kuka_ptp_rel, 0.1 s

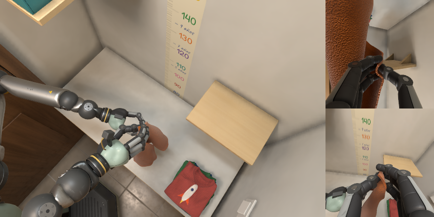R joints 138 -7 -106 85 -37 -13 -129, 594 296 566, 72 59 -35, 68 -68 27, 0, tips 0 -4 142, 23 1 144, 0 13 147, -23 2 143. L joints 98 96 -107 124 -12 -7 -7, 596 367 333, 88 -35 -32, 39 92 7, 1, tips 0 6 143, 23 -3 144, 0 -13 147, -23 -2 144. Torso joints 744. Base. Camera 629 123 1176, 6 35 -94, 99 -15 1

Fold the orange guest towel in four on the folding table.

R: PTP_REL {A1 0.07, A2 1.14, A3 0.44, A4 1.22, A5 -0.21, A6 0.11, A7 0.71}
L: PTP_REL {A1 0.64, A2 -0.98, A3 1.41, A4 -1.25, A5 -2.69, A6 1.32, A7 -1.94}
L: GRIP(0.0)
